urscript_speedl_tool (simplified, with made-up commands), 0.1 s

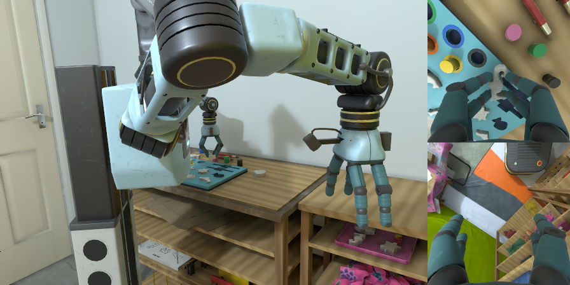R 236 239 535, 0 100 0, -4 0 100, 112, tips 19 -66 131, 19 66 131, -19 66 131, -19 -66 131. L -28 374 1443, 1 100 0, 99 -1 12, 18, tips 19 17 130, 19 -17 130, -19 -19 131, -19 20 131. Base. Camera 452, -1 22 98, 100 4 0

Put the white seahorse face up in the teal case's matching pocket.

right: speedl(in_tool([0.000, 0.000, 0.000, 0.00, 0.00, 0.00]), a=5)
right: rq_move(0)
right: set_thumb([0.000, 0.000, 0.000])
right: set_index([0.000, 0.000, 0.000])
right: set_middle([0.000, 0.000, 0.000])
right: set_ring([0.000, 0.000, 0.000])
left: speedl(in_tool([0.040, -0.179, 0.003, 0.02, 0.02, -1.35]), a=5)
left: rq_move(247)
left: set_thumb([0.000, 0.000, 0.000])
left: set_index([0.000, 0.000, 0.000])
left: set_middle([0.000, 0.000, 0.000])
left: set_ring([0.000, 0.000, 0.000])
set_base([0.000, 0.000, 0.00])
